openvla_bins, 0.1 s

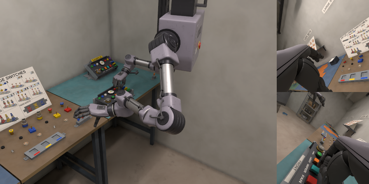R -145 -15 1847, -20 95 22, -54 8 -84, 0, tips 21 44 81, 20 46 124, 5 43 75, -11 40 66, -27 37 60. L -267 139 1279, -65 66 38, 76 57 31, 96, tips 15 12 123, 26 -105 124, 5 -106 125, -16 -106 122, -40 -102 103. Base. Camera 981, 1 -87 -49

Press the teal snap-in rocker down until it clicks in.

128 131 130 128 128 128 0 128 128 128 128 128 128 128 128 128 128 128 128 128 128 128 128 128 128 128 128 128 255 128 128 128 128 128 128 128 128 128 128 128 128 128 128 128 128 128 128
